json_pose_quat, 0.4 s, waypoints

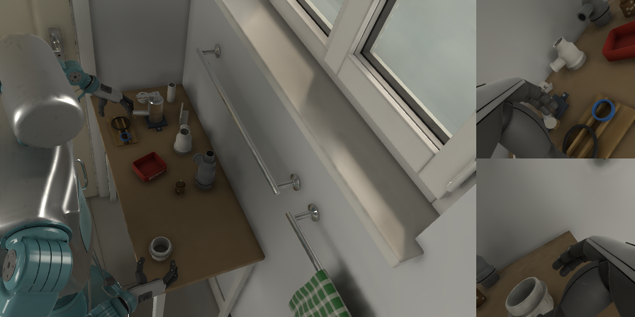R 319 -107 808, 36 88 -30, 93 -37 0, 74, tips 15 2 124, 21 91 125, 4 91 125. L 282 499 848, 13 3 -99, -98 16 -13, 85, tips 15 3 125, 21 -97 125, 4 -97 125. Base. Camera 184 -605 1949, 34 56 -76, 93 -31 19
{"right": {"position": [0.319, -0.107, 0.808], "rotation": [0.330, -0.668, -0.453, -0.490], "gripper": 0.074, "thumb": [0.015, 0.002, 0.124], "index": [0.021, 0.091, 0.125], "middle": [0.004, 0.091, 0.125]}, "left": {"position": [0.282, 0.499, 0.848], "rotation": [0.060, -0.648, 0.758, -0.033], "gripper": 0.085, "thumb": [0.015, 0.003, 0.125], "index": [0.021, -0.097, 0.125], "middle": [0.004, -0.097, 0.125]}, "base": [0.000, 0.000, 0.000]}

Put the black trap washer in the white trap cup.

{"right": {"gripper": 0.075, "index": [0.021, 0.092, 0.125]}, "left": {"position": [0.289, 0.503, 0.823], "rotation": [0.000, -0.507, 0.862, 0.001], "thumb": [0.015, 0.003, 0.124]}}
